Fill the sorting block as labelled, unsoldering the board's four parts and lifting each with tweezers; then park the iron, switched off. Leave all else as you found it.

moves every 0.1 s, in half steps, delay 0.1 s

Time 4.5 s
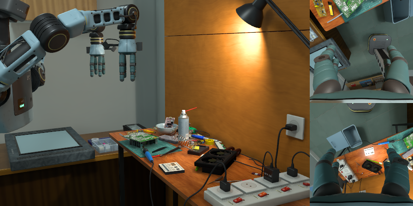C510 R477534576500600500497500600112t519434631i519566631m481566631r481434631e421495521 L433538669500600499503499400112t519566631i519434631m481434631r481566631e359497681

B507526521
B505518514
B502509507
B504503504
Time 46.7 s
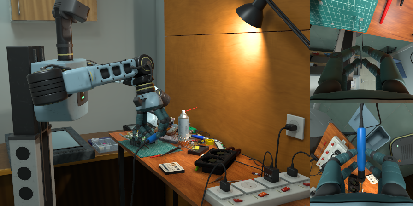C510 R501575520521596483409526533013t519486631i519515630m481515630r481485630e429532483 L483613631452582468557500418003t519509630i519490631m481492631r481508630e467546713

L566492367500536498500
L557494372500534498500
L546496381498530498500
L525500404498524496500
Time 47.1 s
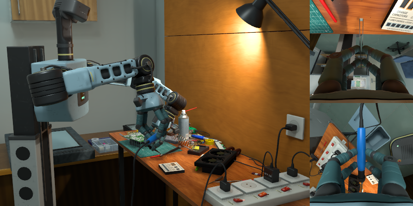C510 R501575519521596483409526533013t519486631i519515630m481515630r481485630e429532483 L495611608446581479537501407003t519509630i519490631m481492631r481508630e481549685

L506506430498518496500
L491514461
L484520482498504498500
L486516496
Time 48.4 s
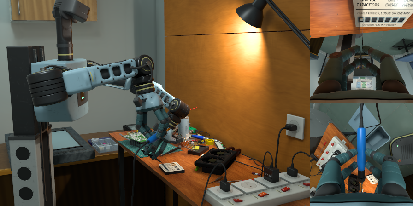C510 R501575519521596483409526533013t519486631i519515630m481515630r481485630e429532483 L494616595445582484527500404003t519509630i519490631m481492631r481508630e483553666

L496502502
hold
hold
Lt500505500i500496500m500504499r500497500
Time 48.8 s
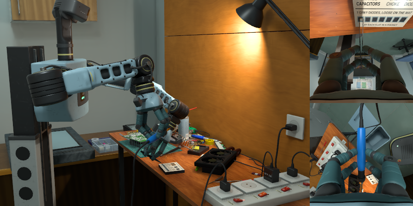C510 R501575519521596483409526533013t519486631i519515630m481515630r481485630e429532483 L494617595445582484527500404003t519509630i519490631m481492631r481508630e482553666

Lt500507500i500496499m500505498r500496499
Lt500507499m500507498r500494498
Lt500502500i500498500r500493497
Lt500498500m500508497r500492496
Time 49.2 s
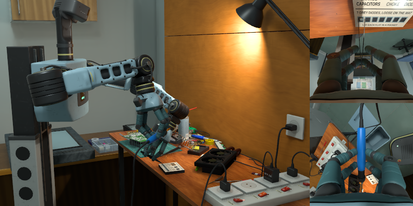C510 R501575519521596483409526533013t519486631i519515630m481515630r481485630e429532483 L494617595445582484527500404013t519516630i519486630m481492631r481508631e483553666

Lt500496501i500500501
hold
hold
hold
hold
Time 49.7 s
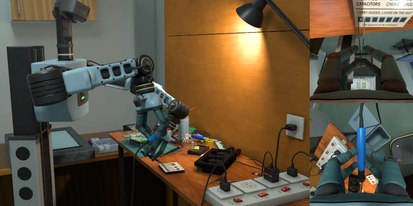C510 R501575519521596483409526533013t519486631i519515630m481515630r481485630e429532483 L494617595445582484527500404010t519512631i519486631m481492631r481508631e483553666

L505486505
L513472508500498500500
L517454512500496500500
L512444520500492500500
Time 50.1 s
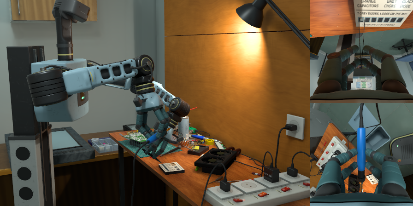C510 R501575519521596483409526533013t519486631i519515630m481515630r481485630e429532483 L496614596445582484528500404009t519512631i519486631m481492631r481508631e483552666

L493432543498480500500e501462577
L473430575498466500500e489458630
L465438609498456500500e469460665
L467454631498454500500
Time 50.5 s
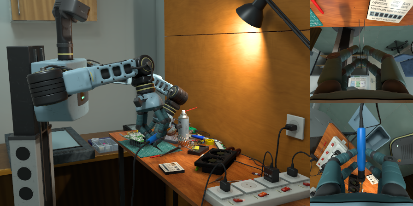C510 R501575519521596483409526533013t519486631i519515630m481515630r481485630e429532483 L494603604449583476541499409009t519512631i519486631m481492631r481508631e483546678

L473470642496452502500
L481480647496452502500
L485488647498452502500
L489492648498452500500
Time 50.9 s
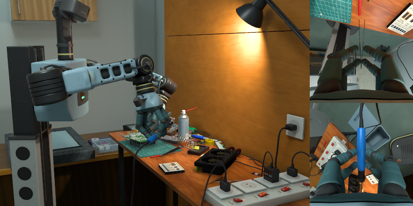C510 R501575520521596483409526533013t519486631i519515630m481515630r481485630e428532483 L491597628460582460566496425009t519512631i519486631m481492631r481508631e471542709

L491498648500452500500
L495504648500452500500
L497510649500452500500
L499512647500452500500
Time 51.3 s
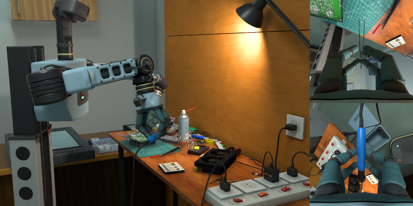C510 R501575520521596483409526533013t519486631i519515630m481515630r481485630e428532483 L490597654474582449586495448009t519512631i519486631m481492631r481508631e448541728

L501516645500452498500
L505522644500454498500
Rt501524489i499460471m499461473r499539471 L509528644500454498500
L514534639500454498500
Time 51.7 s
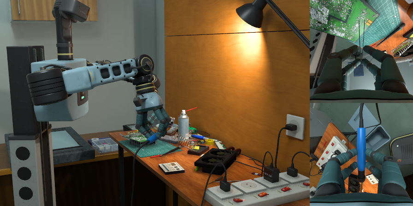C510 R501575520521596483409526533013t519486631i519515630m481515630r481485630e429532483 L492600679491582443597493476009t519512631i519486631m481492631r481508631e428540736

L522542625500456498500
L526548608502460498500
L527550578502468498500
L524546549502476498500
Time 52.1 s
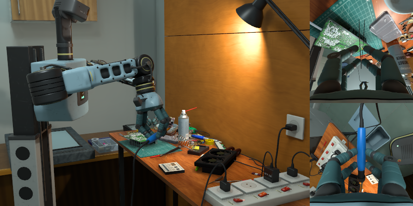C510 R501575520521596483409526533013t519486631i519515630m481515630r481485630e429532483 L496608701507581442600492501009t519512631i519486631m481492631r481508631e420540737

L517530524502486498500
hold
hold
L498500500
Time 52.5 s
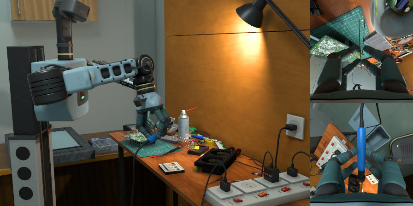C510 R501575520521596483409526533013t519486631i519515630m481515630r481485630e429532483 L500613705512581443599492509009t519512631i519486631m481492631r481508631e421540737

hold
L498502498500498498500
L505514489500490498500
L510528481500482498500
L511534477
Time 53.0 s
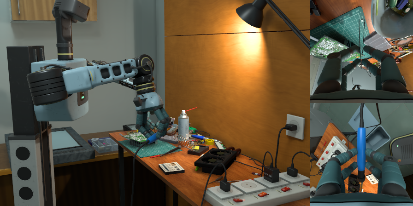C510 R501575520521596483409526533013t519486631i519515630m481515630r481485630e429532483 L500613705514582444599491511009t519512631i519486631m481492631r481508631e421540737

L508528481500492500500
L504516486
hold
hold
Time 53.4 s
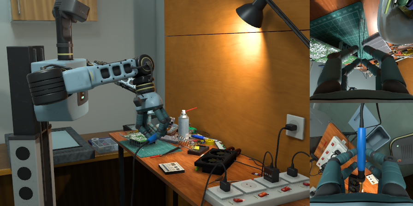C510 R501575520521596483409526533013t519486631i519515630m481515630r481485630e429532483 L502619701517581445598491518009t519512631i519486631m481492631r481508631e423541736

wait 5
L498498498
hold
hold
hold
Lt500498500i500504499m500503498r500498499
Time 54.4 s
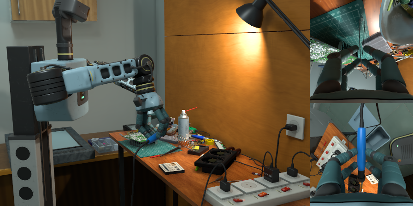C510 R501575520521596483409526533013t519486631i519515630m481515630r481485630e429532483 L502619701517582445598491518009t519512631i519486631m481492631r481508631e423541736

Li500504500m500504498r500496499
Lr500494498
Lm500506497
Lt500498501i500503500m500508497r500492497
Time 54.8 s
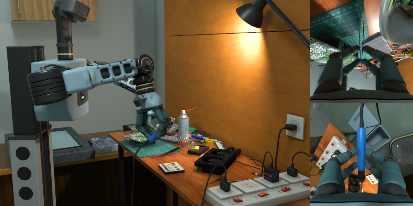C510 R501575520521596483409526533013t519486631i519515630m481515630r481485630e429532483 L502619701517582445598491518005t519511631i519489632m481491631r481508631e423541736

Lt500497501i500505499r500492496
hold
hold
hold
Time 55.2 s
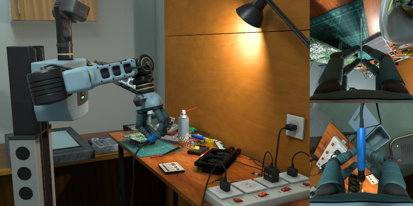C510 R501575520521596483409526533013t519486631i519515630m481515630r481485630e429532483 L502619701517582445598491518002t519509632i519490632m481492631r481508630e423541736

Lt500501498i500500499m500503498r500498499
Lt500503498i500499499m500505498r500496499
Lt500504498i500498499m500506497r500494498
Lt500502498i500499499m500508496r500493498
Lt500499499i500501499r500492497
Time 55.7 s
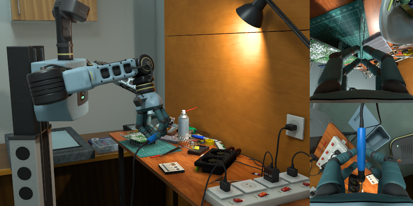C510 R501575520521596483409526533013t519486631i519515630m481515630r481485630e429532483 L502619701517582445598491518006t519512630i519489631m481492631r481508631e423541736

Lt500497501i500502500
hold
hold
hold
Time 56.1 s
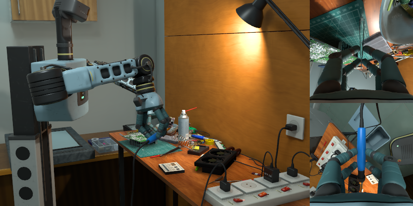C510 R501575520521596483409526533013t519486631i519515630m481515630r481485630e429532483 L502619701517582445598491518005t519511631i519490631m481492630r481508631e423541736

hold
hold
hold
hold
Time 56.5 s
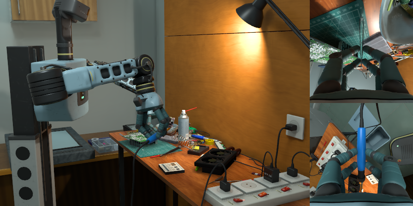C510 R501575520521596483409526533013t519486631i519515630m481515630r481485630e429532483 L502619701517582445598491518004t519510631i519490631m481492630r481508631e423541736

hold
hold
hold
Rt499524489m500461474
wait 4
Lt500504500i500496500m500503499r500497498
Lt500507500m500504500r500496498
Li500496499m500505499r500495497
Lt500502500i500498500r500493497
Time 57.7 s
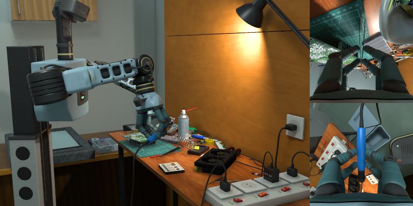C510 R501575520521596483409526533013t518486631i519515630m481515630r481485630e429532483 L502619701517582445598491518010t519514631i519488631m481491631r481509631e423541736

Lt500498500i500500501m500508497r500492496
Lt500497500i500501501
hold
hold
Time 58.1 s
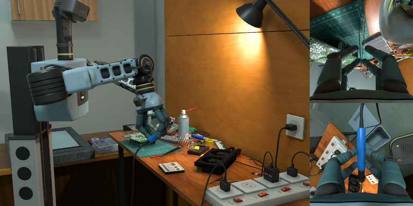C510 R501575520521596483409526533013t518486631i519515630m481515630r481485630e429532483 L502619701517582445598491518012t519515631i519486632m481492631r481508630e423541736

hold
Lt500496500i500504499m500503498r500497499
Lr500495499
Lm500504498
Li500502500m500506497
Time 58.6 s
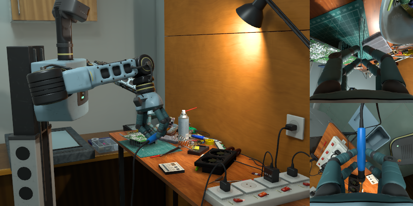C510 R501575520521596483409526533013t518486631i519515630m481515630r481485630e429532483 L502619701517582445598491518005t519511631i519489631m481491631r481508631e423541736

Lt500498500i500503500m500507497r500493498
Lt500497500i500504500m500508496r500493497
hold
hold
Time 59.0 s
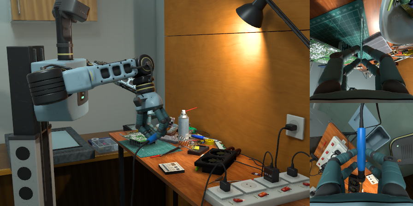C510 R501575520521596483409526533013t518486631i519515630m481515630r481485630e429532483 L502619701517582445598491518003t519509632i519490632m481492631r481508631e423541736

hold
Lt500507500i500496500m500503499r500498499
Lt500505499m500505499r500497498
Lt500505498m500506498
Lt500504500m500507498r500495498
